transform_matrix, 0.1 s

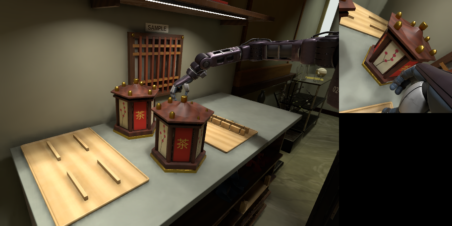R 546 -392 156, -2 1 -100, 100 1 -2, 31, tips 12 17 105, 20 60 105, 6 61 105, -8 34 55, -18 33 49. Base. Camera 619 519 446, -3 -93 -37, -100 1 6
matrix: -0.014 1.000 -0.020 0.546 1.000 0.015 0.007 -0.392 0.007 -0.020 -1.000 0.156; gripper: 0.031; thumb: 0.012 0.017 0.105; index: 0.020 0.060 0.105; middle: 0.006 0.061 0.105; ring: -0.008 0.034 0.055; little: -0.018 0.033 0.049
base: 0.000 0.000 0.000

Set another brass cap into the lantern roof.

matrix: 0.090 0.996 -0.020 0.529 0.996 -0.090 0.010 -0.434 0.008 -0.021 -1.000 0.130; gripper: 0.030; thumb: 0.012 0.017 0.104; index: 0.020 0.061 0.105; middle: 0.006 0.060 0.105; ring: -0.008 0.034 0.054
